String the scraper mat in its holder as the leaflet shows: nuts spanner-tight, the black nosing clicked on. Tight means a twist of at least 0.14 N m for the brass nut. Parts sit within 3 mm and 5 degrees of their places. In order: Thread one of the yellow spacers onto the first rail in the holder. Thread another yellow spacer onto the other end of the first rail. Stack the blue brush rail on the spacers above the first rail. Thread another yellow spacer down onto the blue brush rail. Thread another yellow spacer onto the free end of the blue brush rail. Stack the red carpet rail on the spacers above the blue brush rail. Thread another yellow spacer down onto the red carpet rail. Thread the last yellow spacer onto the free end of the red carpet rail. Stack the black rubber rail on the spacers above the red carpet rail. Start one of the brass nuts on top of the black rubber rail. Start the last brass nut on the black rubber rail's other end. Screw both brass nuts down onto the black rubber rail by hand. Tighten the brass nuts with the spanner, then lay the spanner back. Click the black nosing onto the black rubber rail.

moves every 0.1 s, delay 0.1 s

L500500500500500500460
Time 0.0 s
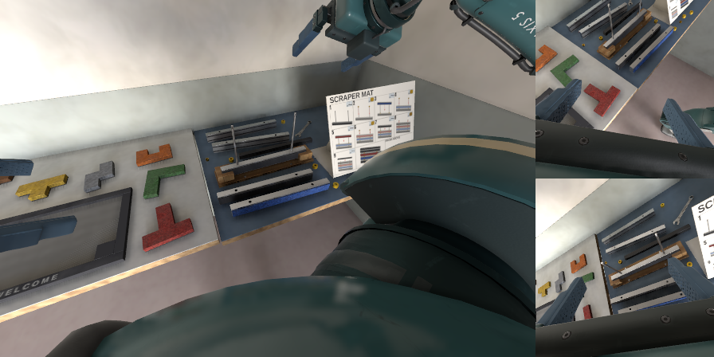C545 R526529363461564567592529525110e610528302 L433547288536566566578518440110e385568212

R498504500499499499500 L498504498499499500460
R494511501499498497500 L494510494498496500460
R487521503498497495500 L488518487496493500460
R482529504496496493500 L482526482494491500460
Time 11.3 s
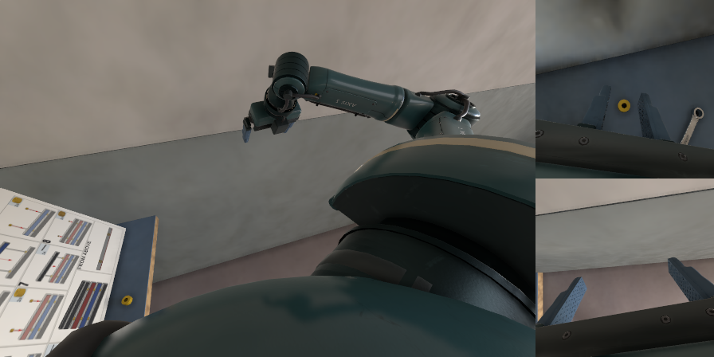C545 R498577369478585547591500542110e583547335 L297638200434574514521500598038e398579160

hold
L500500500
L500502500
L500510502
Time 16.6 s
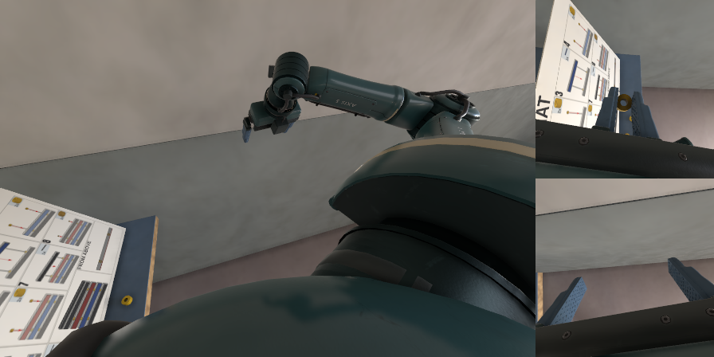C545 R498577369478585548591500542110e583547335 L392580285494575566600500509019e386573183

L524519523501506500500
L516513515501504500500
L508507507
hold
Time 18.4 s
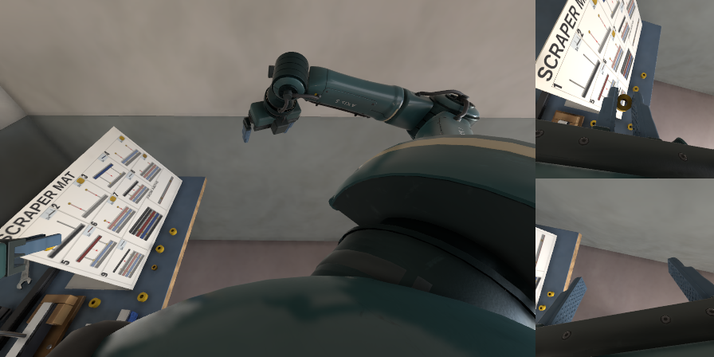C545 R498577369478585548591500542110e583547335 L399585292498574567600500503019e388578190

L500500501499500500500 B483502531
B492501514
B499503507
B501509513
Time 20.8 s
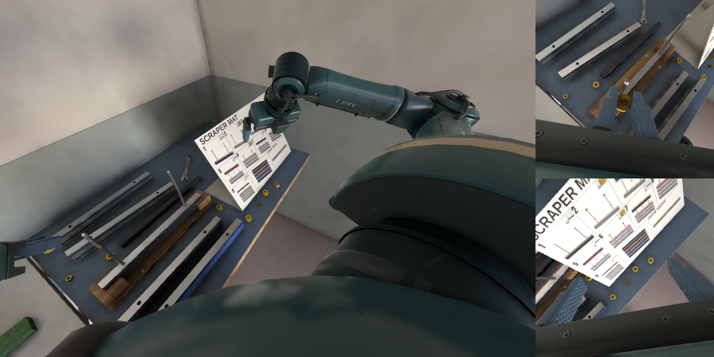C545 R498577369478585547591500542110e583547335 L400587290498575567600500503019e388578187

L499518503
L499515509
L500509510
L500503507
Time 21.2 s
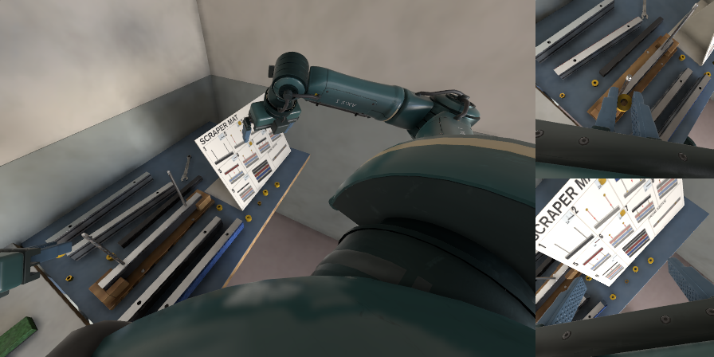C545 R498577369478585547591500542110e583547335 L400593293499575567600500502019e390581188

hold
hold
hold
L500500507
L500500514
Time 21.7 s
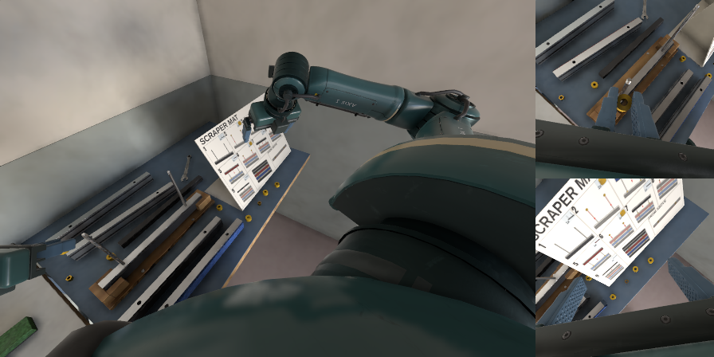C545 R498577369478585548591500542110e583547335 L400593294498575567600500502019e390581188

L501501518
L501501519
L501502516
L500503512
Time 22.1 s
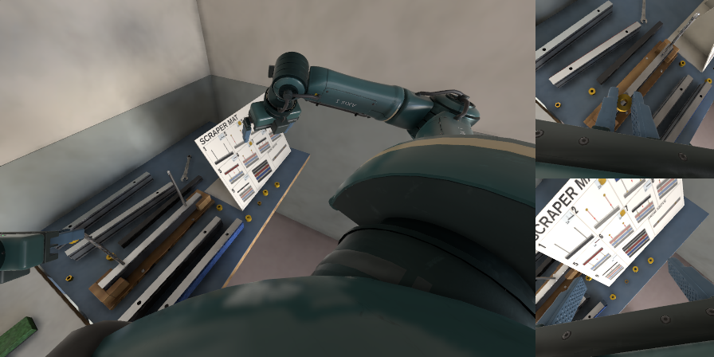C545 R498577369478585548591500542110e583547335 L400593301499575567600500502019e390582196

L500505507
L500506502
L500507500
L500507500
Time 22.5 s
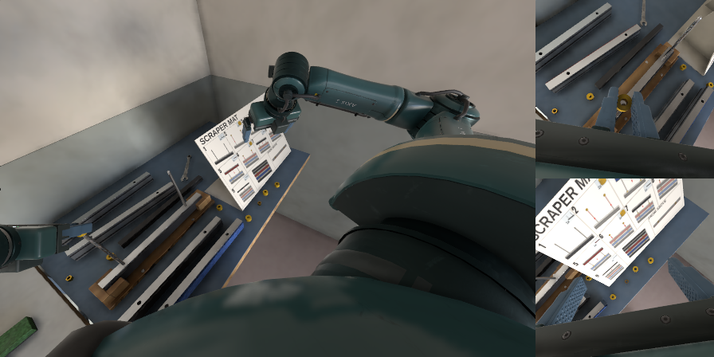C545 R498577369478585547591500542110e583547335 L400595304498574567600500502019e391583199

L500508500
hold
hold
L500503500
L500499500
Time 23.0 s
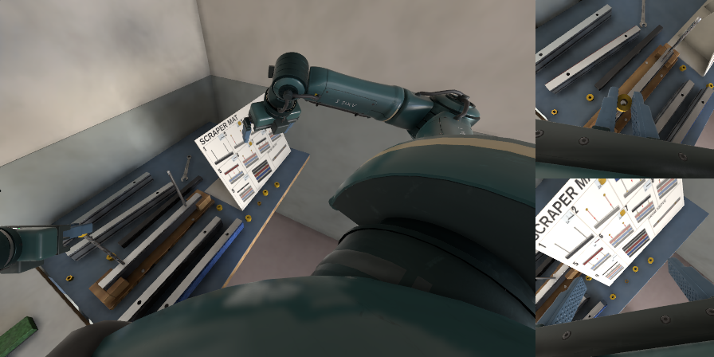C545 R498577369478585548591500542110e583547335 L400595304498574568600500502019e391583199

L500500499
L500502498
L500504498
L500506499
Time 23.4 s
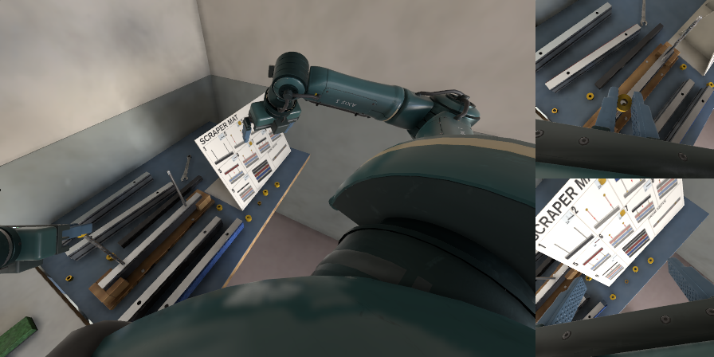C545 R498577369478585548591500542110e583547335 L400595304498574567600500502019e391583198

hold
L500507499
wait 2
L500503499
L500500500
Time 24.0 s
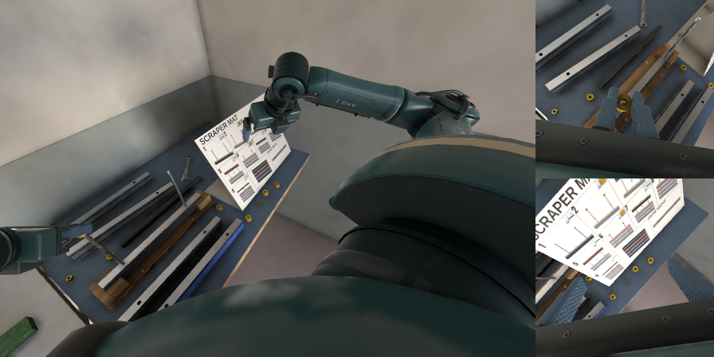C545 R498577369478585548591500542110e583547335 L400595304498574568600500502019e391583198

L500499501
L500498502
L500501502
L500504501
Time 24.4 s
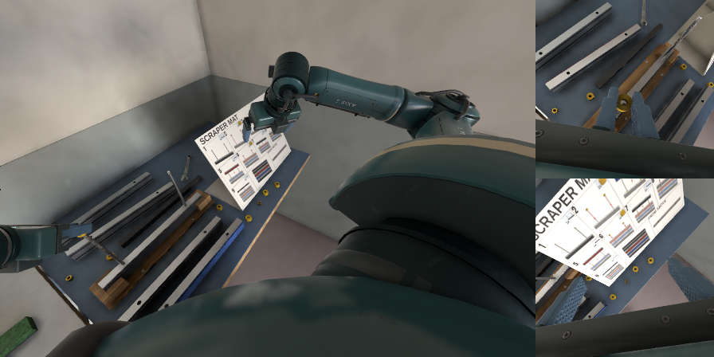C545 R498577369478585548591500542110e583547335 L400595304498575567600500502019e391583199

L500505500
L500506500
hold
L500507500
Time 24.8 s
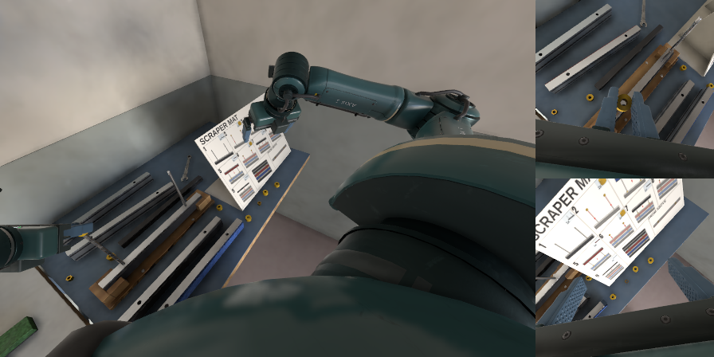C545 R498577369478585548591500542110e583547335 L400595305498574568600500502019e391583199

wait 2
L500502500
L500499499
L499499499
L499501499
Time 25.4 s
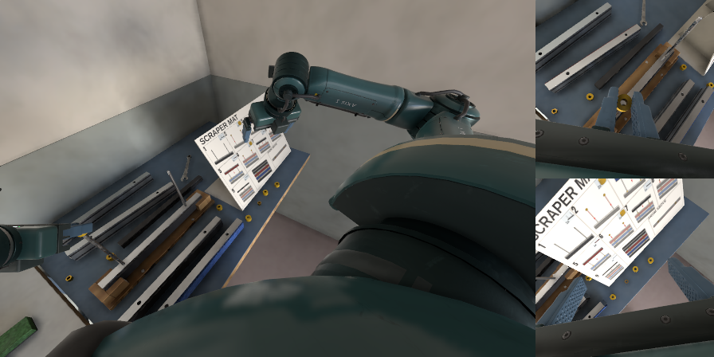C545 R498577369478585547591500542110e583547335 L400595304499575567600500502019e391583199

L499504499
L499506500
hold
L499507499
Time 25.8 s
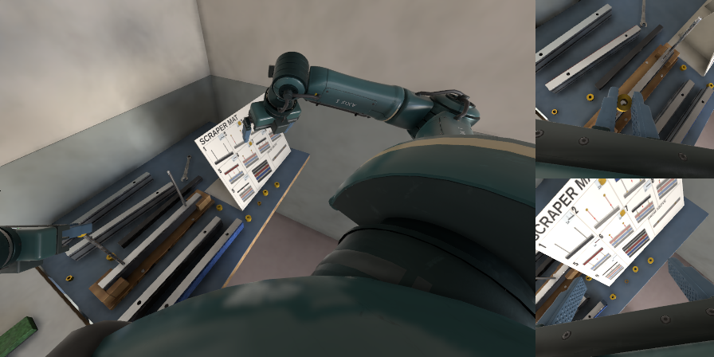C545 R498577369478585548591500542110e583547335 L400595304499574568600500502019e391583198

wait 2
L499503500
L500500500
L501498500
L502498500
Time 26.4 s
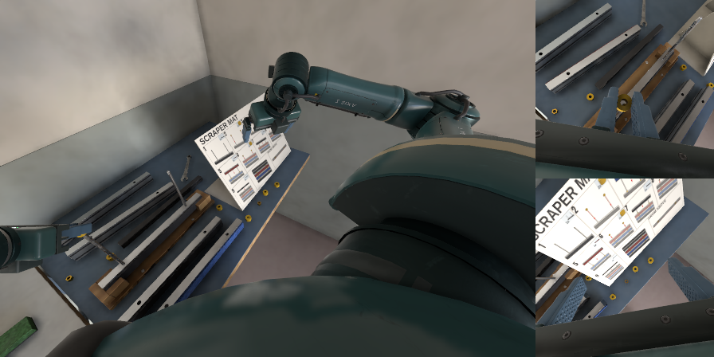C545 R498577369478585547591500542110e583547335 L400595304498575567600500502019e391583199

L502501500
L501504500
L500505500
L500506500
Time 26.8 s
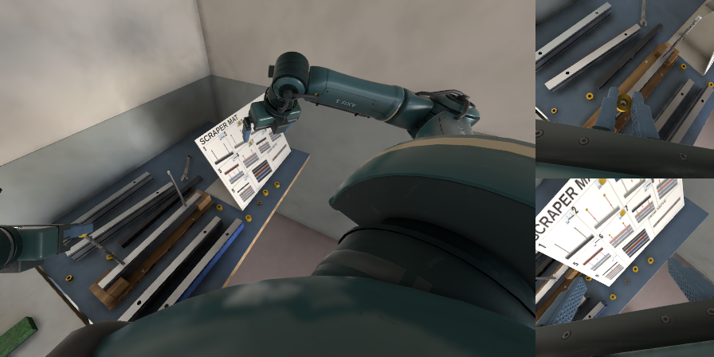C545 R498577369478585548591500542110e583547335 L401595304498574567600500502019e391583199

hold
L500507500
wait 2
L500503500
L500499499
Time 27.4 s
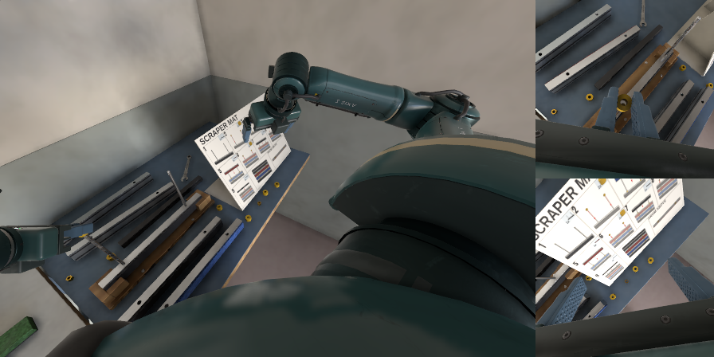C545 R498577369478585548591500542110e583547335 L400595304498574567600500502019e391583198

L499498498
L499498498
L499501498
L500504499
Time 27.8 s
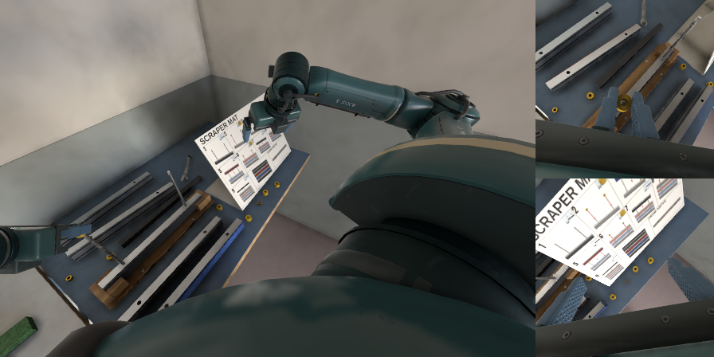C545 R498577369478585548591500542110e583547335 L400595303498575567600500502019e391583198

L500505500
L500506500
hold
hold
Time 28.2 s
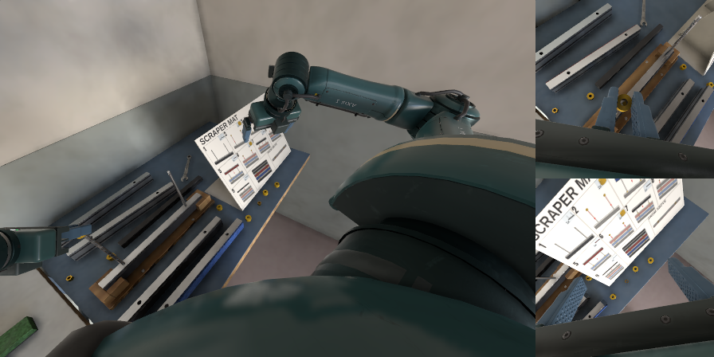C545 R498577369478585548591500542110e583547335 L400595304498574568600500502019e391583198

L500502500
L500499500
L499499501
L499501502
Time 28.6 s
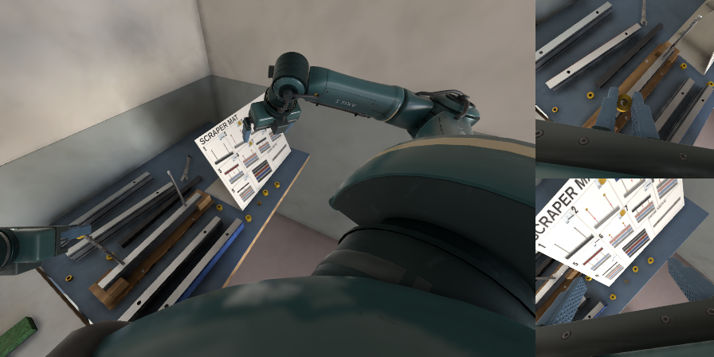C545 R498577369478585547591500542110e583547335 L400595303498575567600500502019e391583198

L499505501
L500506500
hold
hold
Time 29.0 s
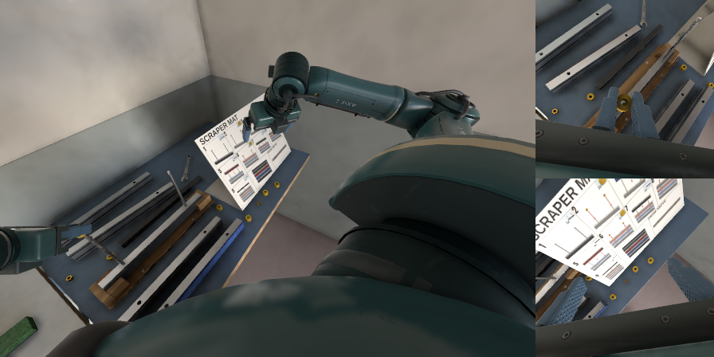C545 R498577369478585548591500542110e583547335 L400595304498574568600500502019e391583198

L500503500
L500499500
L501498500
L502498500
L502501500
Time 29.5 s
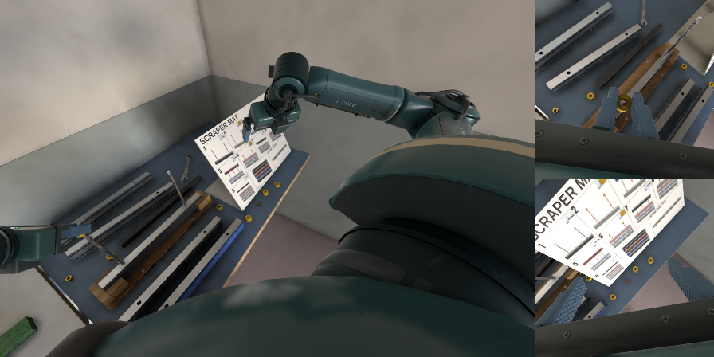C545 R498577369478585547591500542110e583547335 L400595304499575567600500502019e391583198

L501504500
L500506500
L500505500
L500503500
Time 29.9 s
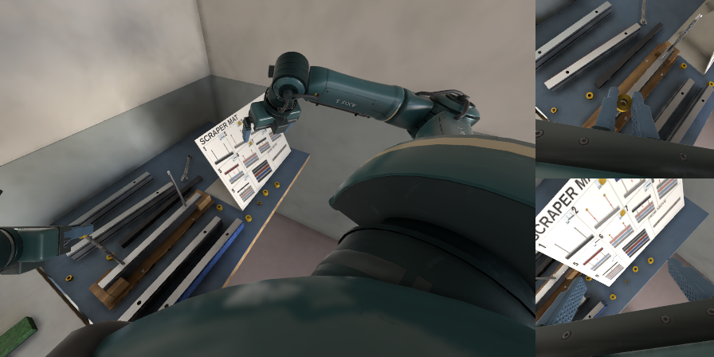C545 R498577369478585548591500542110e583547335 L401596304498575567600500502019e391583198

hold
hold
hold
L500513500
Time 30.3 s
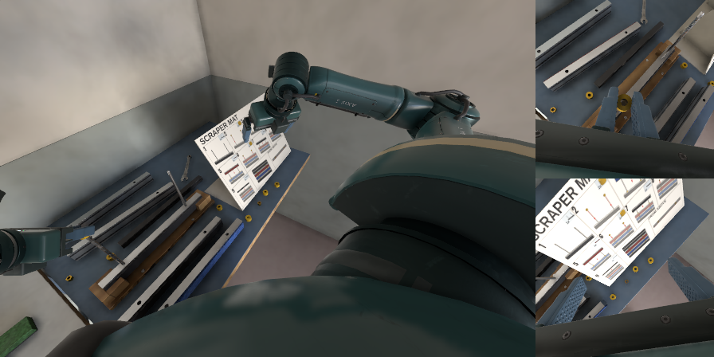C545 R498577369478585547591500542110e583547335 L401597304499575567600500502019e391583198

L499527500
L500539499
L499556499
L497549503
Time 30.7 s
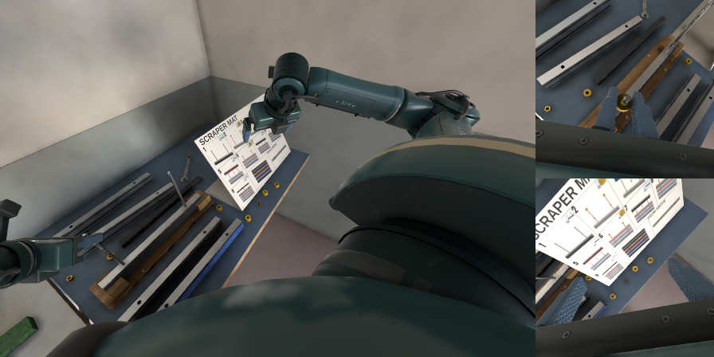C545 R498578369478585547591500542110e583547335 L401611304499574567600500502019e395588194

L501538500
L501538499
L499539499
L499534500
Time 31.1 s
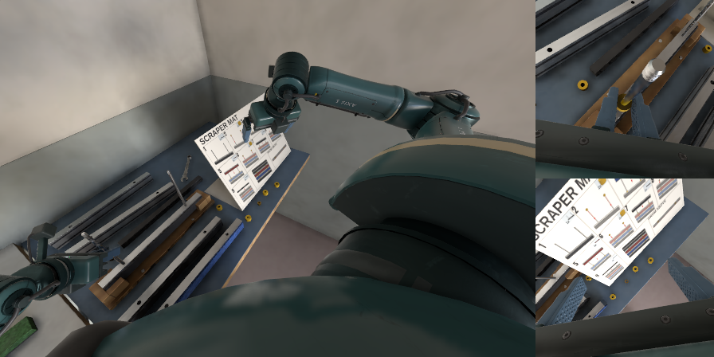C545 R498577369478585547591500542110e583547335 L401627304499574567600500502019e399593192

L500527500
L500519499
L499512500500499500515
L498506500
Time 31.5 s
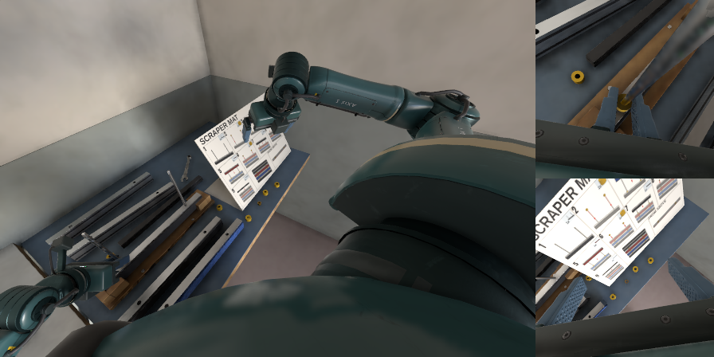C545 R498577369478585548591500542110e583547335 L401636304499574567600500502024e401595192

hold
hold
hold
hold
R499508501501497500460 L501496493
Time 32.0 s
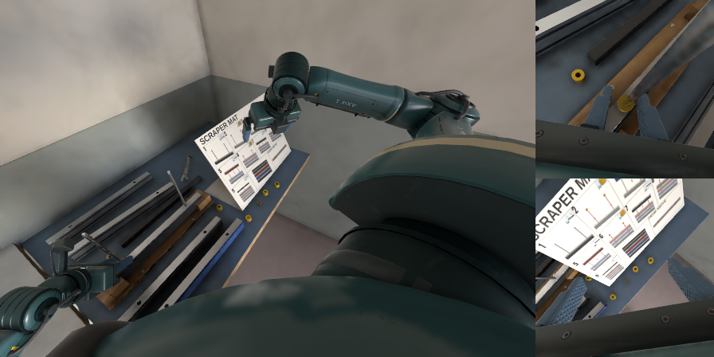C545 R498577369478585547591500542110e583547335 L401637304499574567600500503034e401595192

R499519503502493501460 L501491485500501501512
R499531506503489502460 L503484480
R499541508503486502460 L506476479500500500500
R500548510504484502460 L513468483
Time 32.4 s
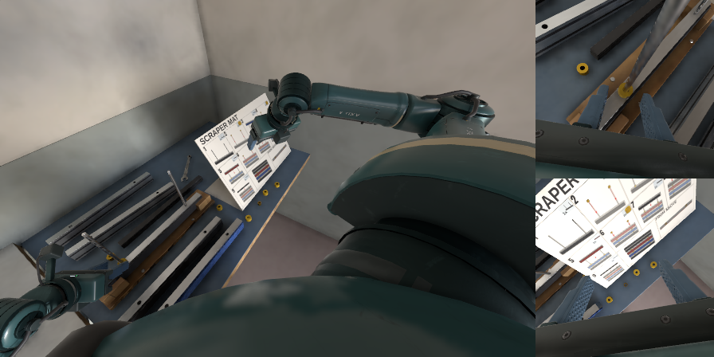C545 R497588371471583547585500552084e587546333 L402631297498574567600500502046e400593186

R501550511504483503460 L521461490499502501500
R503550510504483504468 L528461500498504503500
R505550509504483504500 L531466509498505504500
R505551505504483504500 L534481519497508507500
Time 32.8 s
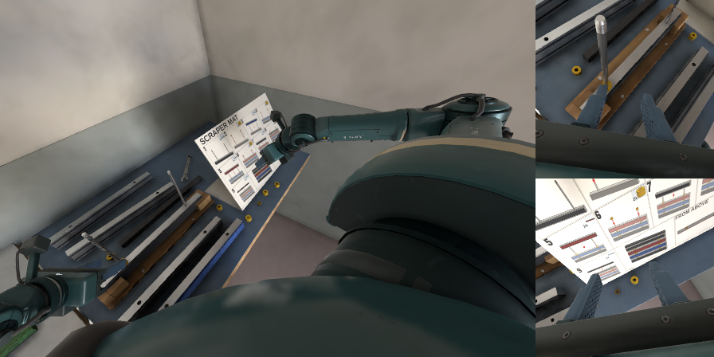C545 R498609375456579542569500572059e591546329 L411615294498575566600503499046e398590185

R504551501503484504500 L534496525496512510500
R501549499502486503500 L534509526496513512500
R499545498502489503500 L536516523497512512500
R497534499501494502500 L540519519498512511500
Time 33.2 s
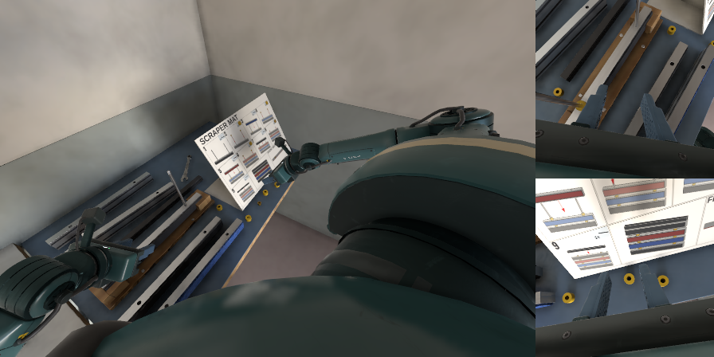C545 R499633375442575533550500587039e589553329 L428616305497579562596520480046e401594205

R497522500 L544518516499511511500
R497510501500499500500 L546517512499510510500
L547516509500510510500e514502527
R500500501 L548515508500509509500e498482538
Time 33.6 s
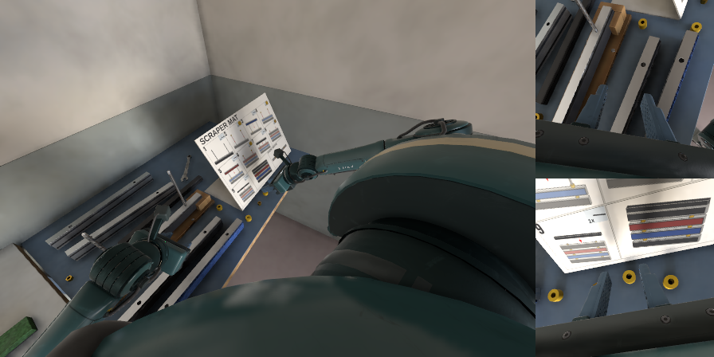C545 R498639375441574532548500588039e587557330 L447623311494578562587535465046e408597217

L547515508500508508500e490465550
L542518507500508508500e496460553
L536520506501507507500e505466547
L522519505501504505500e508477532
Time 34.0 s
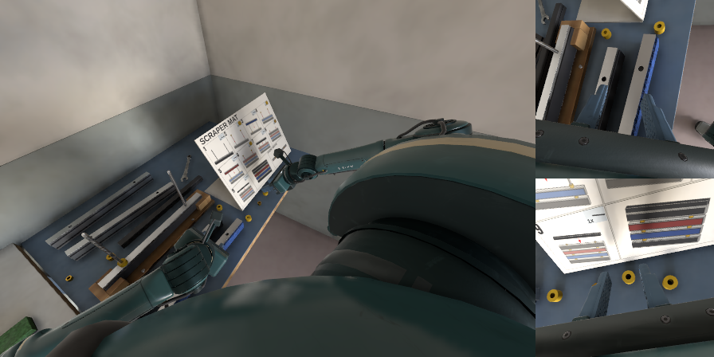C545 R498639375441574532548500588039e587557330 L464630314492577563578544456046e406585233

L509516504500502502500e505487517
L502509502e502493507
L500503500e500498502
hold
